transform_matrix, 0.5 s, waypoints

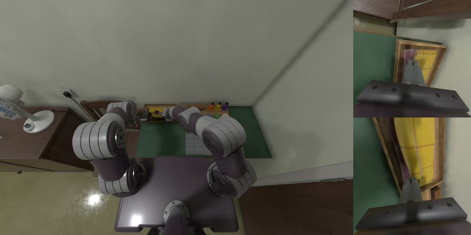R 524 51 45, 46 -1 -89, 89 -1 46, 2. L 525 228 45, 45 0 -89, 89 0 45, 2. Base. Head 0 58. Camera 12 1 847, 53 0 -85, 0 -100 0
right matrix: 0.009 0.886 0.463 0.524 1.000 -0.007 -0.006 0.051 -0.002 0.463 -0.886 0.045; gripper: 0.002
left matrix: -0.003 0.891 0.454 0.525 1.000 0.004 0.001 0.228 -0.001 0.454 -0.891 0.045; gripper: 0.002
base: 0.000 0.000 0.000
head: 0.002 1.010

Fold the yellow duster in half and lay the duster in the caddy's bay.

right matrix: 0.009 0.886 0.463 0.524 1.000 -0.007 -0.007 0.051 -0.003 0.463 -0.886 0.045; gripper: 0.003
left matrix: -0.004 0.888 0.459 0.525 1.000 0.003 0.002 0.227 0.001 0.459 -0.888 0.047; gripper: 0.004
